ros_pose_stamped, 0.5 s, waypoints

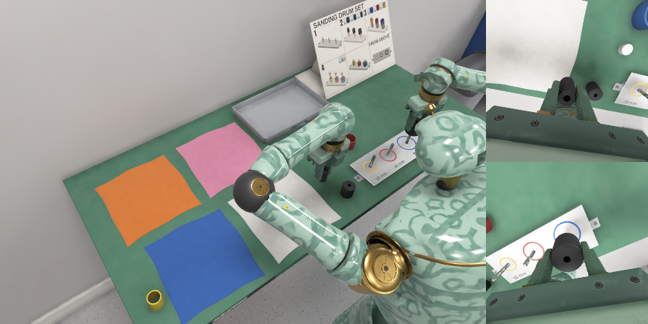R 420 -319 99, 0 0 -100, -25 -97 0, 46. L 435 99 128, -1 0 -100, 0 -100 0, 26. Base. Camera 27 675 958, 53 -38 -76, -58 -82 0
right_pose: {position: {x: 0.4204, y: -0.3190, z: 0.0992}, orientation: {x: -0.992, y: 0.127, z: 0.001, w: 0.001}}
right_gripper: {position: 0.0463}
left_pose: {position: {x: 0.4346, y: 0.0985, z: 0.1277}, orientation: {x: 1.000, y: 0.000, z: -0.005, w: 0.001}}
left_gripper: {position: 0.0260}
base: {forward: 0.0000, left: 0.0000, turn_left: 0.000}

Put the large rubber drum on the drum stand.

right_pose: {position: {x: 0.4203, y: -0.3192, z: 0.0935}, orientation: {x: -0.992, y: 0.127, z: 0.001, w: 0.002}}
right_gripper: {position: 0.0366}
left_pose: {position: {x: 0.4345, y: 0.0984, z: 0.1279}, orientation: {x: 1.000, y: 0.000, z: -0.005, w: 0.001}}
left_gripper: {position: 0.0000}
base: {forward: 0.0000, left: -0.0001, turn_left: 0.000}
